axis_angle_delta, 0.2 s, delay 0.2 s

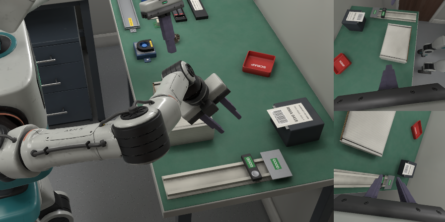R 601 -133 155, 58 5 -81, 81 7 58, 49. L 560 218 156, 10 -40 -91, -97 -23 0, 0. Base. Camera 179 -897 1061, 22 67 -71, 95 -31 0

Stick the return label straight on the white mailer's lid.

right position: 8.4 2.8 -1.5; rotation: 0.05 -0.80 -0.60 9.7
left position: 0.0 0.0 0.0; gripper: 0.0
base: 0.0 0.0 0.0
